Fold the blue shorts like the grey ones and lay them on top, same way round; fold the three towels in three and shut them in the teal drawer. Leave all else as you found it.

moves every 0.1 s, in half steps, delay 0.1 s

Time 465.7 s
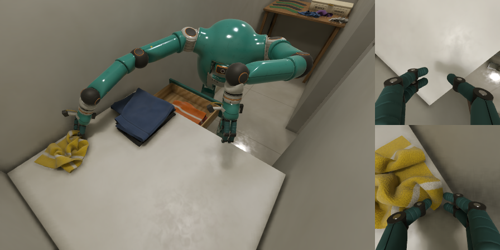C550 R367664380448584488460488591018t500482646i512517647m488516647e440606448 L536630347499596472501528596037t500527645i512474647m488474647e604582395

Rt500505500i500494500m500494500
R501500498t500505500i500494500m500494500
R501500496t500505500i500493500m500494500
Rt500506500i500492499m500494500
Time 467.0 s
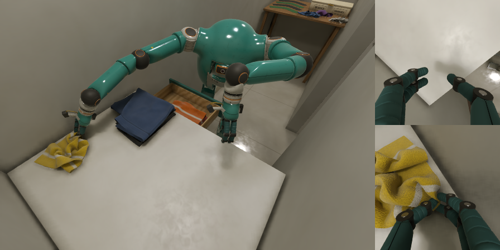C550 R368664379447584488460488591000t500492646i512507648m488501646e441607446 L536630347499596472501528596037t500527645i512474647m488474647e604582395

Rt500523488i500481491m500487493
Rt500517492i500486494m500492496
Rt500516493
R502494501
R503486499
R506480499
R506478499
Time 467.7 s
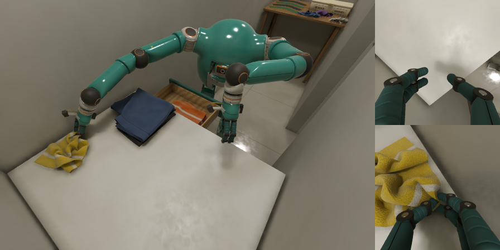C550 R368662379448584488460488591000t500492646i512507648m488502646e440605447 L536630347499596472501528596037t500527645i512474647m488474647e604582395

R506478499499502502500
R509478497
R509476497500500500500
R509476497
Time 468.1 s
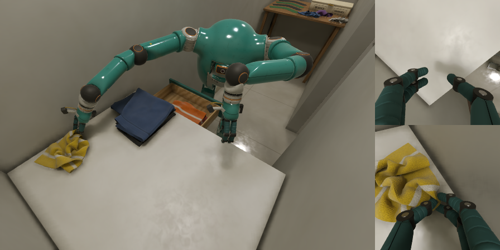C550 R370657378447584489461488591000t500492646i512507648m488502646e439601449 L536630347499596472501528596037t500527645i512474647m488474647e604582395

R511478495
R511480495
R509480497
R509480497
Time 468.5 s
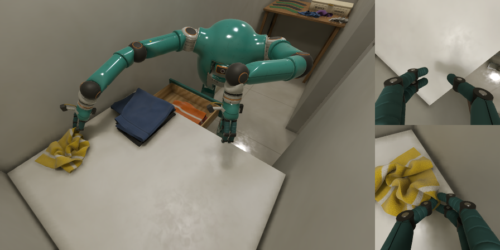C550 R372652377447584489461488591000t500492646i512507648m488502646e438598450 L536630347499596472501528596037t500527645i512474647m488474647e604582395

R511482495
R509486494
R505492496
hold
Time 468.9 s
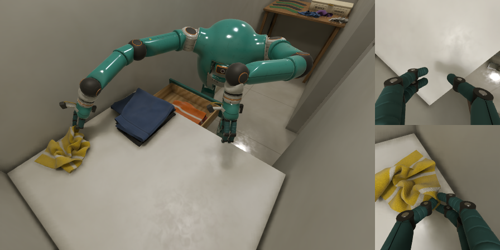C550 R374649377447584489461488591000t500492646i512507648m488502646e439597449 L536630347499596472501528596037t500527645i512474647m488474647e604582395

hold
hold
R510488492496498499500
R520474485494496498500
R521468483494496498500
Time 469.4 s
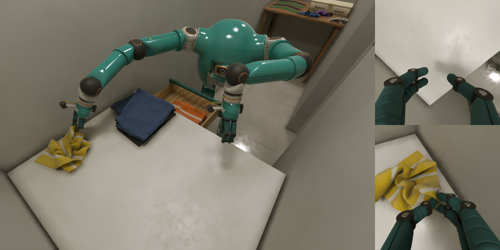C550 R376647375447584486460490591000t500492646i512507648m488502646e438595451 L536630347499596473501527596037t500527645i512474647m488474647e604582395

R521468483493498500500
R525468481493498500500
R525468481491496499500
R526466479491496499500
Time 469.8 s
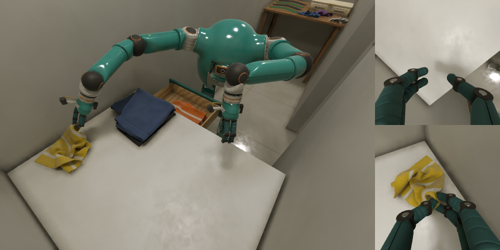C550 R381640371448583481458494590000t500492646i512507648m488502646e437591452 L536630347499596472501528596037t500527645i512474647m488474647e604582395

R528464480491496499500
R531464480492494497500
R530464481492496497500
R534462479491496499500
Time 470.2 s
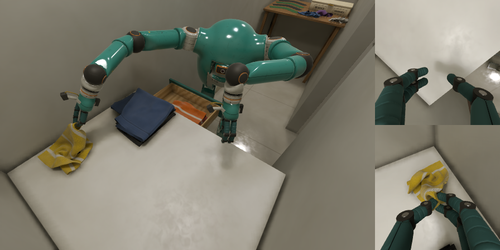C550 R388632367450583474454501589000t500492646i512507648m488502646e437587453 L536630347499596472501528596037t500527645i512474647m488474647e604582395

R534462479491494499500
R534462479491494499500
R534460479491496499500
R535460480494494498500
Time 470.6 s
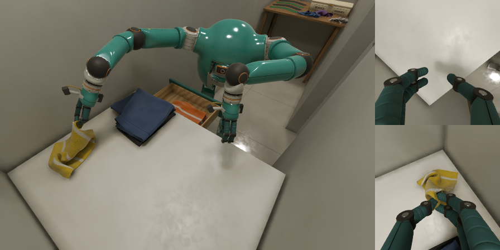C550 R395623362452581466451507587000t500492647i512507648m488502646e438584454 L536630347499596472501528596037t500527645i512474647m488474647e604582395

R538460480496492499500
R540462481496492499500
R541460479497492498500
R541460479497492498500
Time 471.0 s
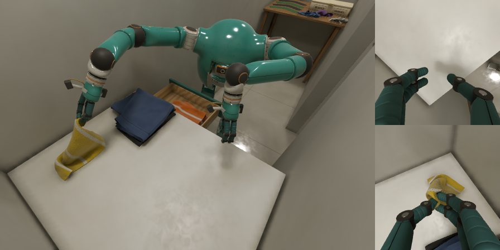C550 R404614358455580461446511584000t500492647i512507648m488502646e440581452 L536630347499596472501528596037t500527645i512474647m488474647e604582395

R541458482496492499500
R543460483496492499500
R544460482496492499500
R544460482497492498500
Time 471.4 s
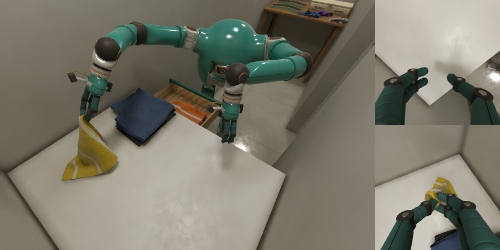C550 R413605354458579456442514580000t500491647i512507648m488502646e443577451 L536630347499596472501528596037t500527645i512474647m488474647e604582395

R543460483497494498500
R543460483496494499500
R546462483496492499500
R546462483497492498500
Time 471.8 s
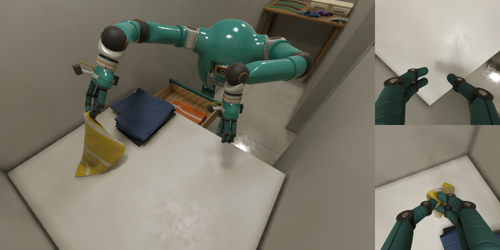C550 R423597350461578451438517576000t500491647i512507648m488502646e446574448 L536630347499596472501528596037t500527645i512474647m488474647e604582395

R546464483495492497500
R545464484495490497500
R545464487497490498500e519478494
R547462488497490498500
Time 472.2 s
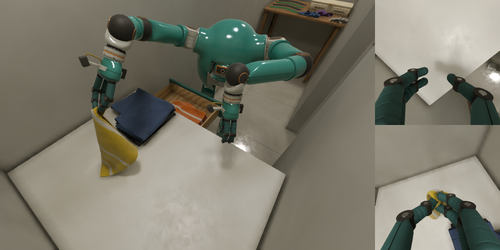C550 R433589346467577446433520571000t500491647i512507648m488502646e451570446 L536630347499596472501528596037t500527645i512474647m488474647e604582395

R548464489497490498500
R547466491498492496500
R546466493496492495500
R549468492495490497500
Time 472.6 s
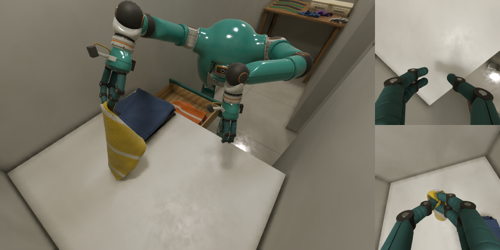C550 R444581344472577442429524566000t500491647i512507648m488502646e455567444 L536630347499596472501528596037t500527645i512474647m488474647e604582395

R548470494497490498500
R548470494497492498500
R548474494498492496500
R545478494498492496500t500517492
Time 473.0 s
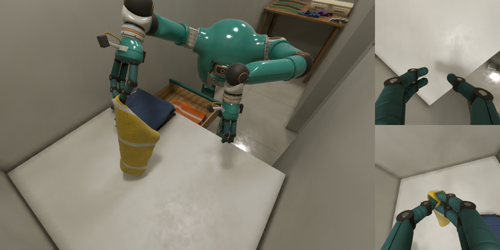C550 R455574343478576439425527560000t500491647i512507648m488502646e459564443 L536630347499596472501528596037t500527645i512474647m488474647e604582395

R545480494497492498500
R547480496497492498500
R546482497498490499500
R546486497498490499500
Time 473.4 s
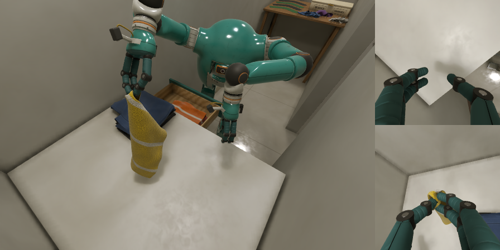C550 R465569342483575436422530555000t500491647i512507648m488502646e462562442 L536630347499596472501528596037t500527645i512474647m488474647e604582395

R544488499498492499500
R543488501498492499500
R543488501500492500500
R540490501500492500500
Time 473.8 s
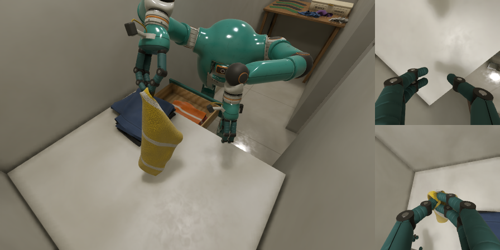C550 R475567342488574434418530549000t500491647i512507648m488502646e465561441 L536630347499596472501528596037t500527645i512474647m488474647e604582395

R538492502498494499500
R522496500498496499500
R507498500
hold
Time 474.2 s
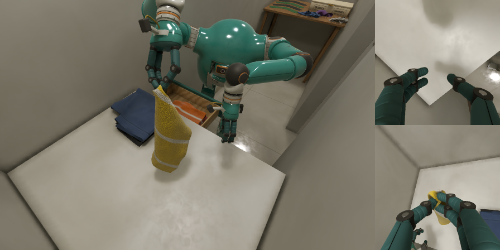C550 R481565342491574433417531546000t500491647i512507648m488502646e466560441 L536630347499596472501528596037t500527645i512474647m488474647e604582395

hold
hold
hold
hold
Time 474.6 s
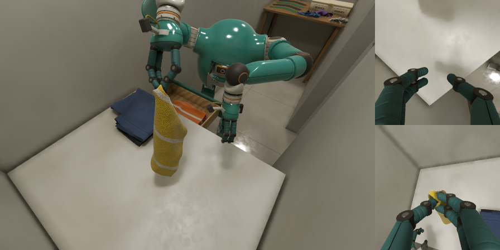C550 R481565342491574433417531546000t500491647i512507648m488502646e466560441 L536630347499596472501528596037t500527645i512474647m488474647e604582395

hold
hold
hold
hold
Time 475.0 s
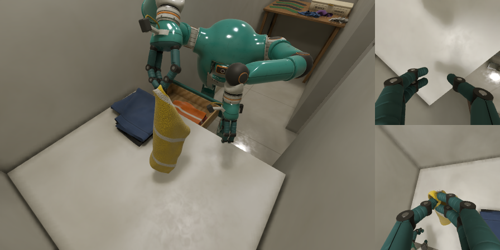C550 R481565342491574433417531546000t500491647i512507648m488502646e466560441 L536630347499596472501528596037t500527645i512474647m488474647e604582395

hold
hold
hold
hold
